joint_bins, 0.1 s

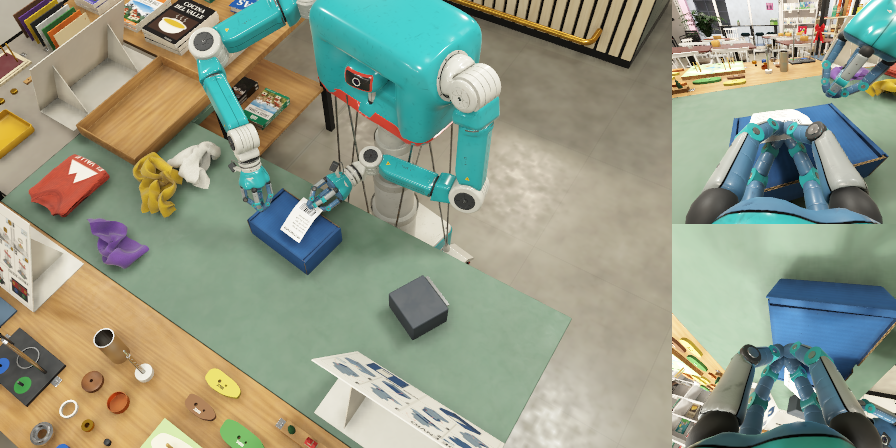R joints 71 39 -86 96 69 -51 -64, 477 -74 130, 21 32 -93, -78 63 4, 2, tips 0 -8 123, 7 0 124, 0 8 123, -7 0 123. L joints 7 16 -67 109 -63 -63 -149, 380 35 136, 97 -16 -18, 1 -73 68, 0, tips 0 6 123, 6 0 123, 0 -6 122, -6 0 123. Torso joints 545. Base. Camera 951 882 1501, -35 -45 -82, -71 70 -8

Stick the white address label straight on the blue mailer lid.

128 128 128 128 128 128 128 0 128 128 128 128 128 128 128 128 128 128 128 128 130 119 127 117 124 126 131 0 128 128 128 128 128 128 128 128 128 128 128 128 128 128 128 128
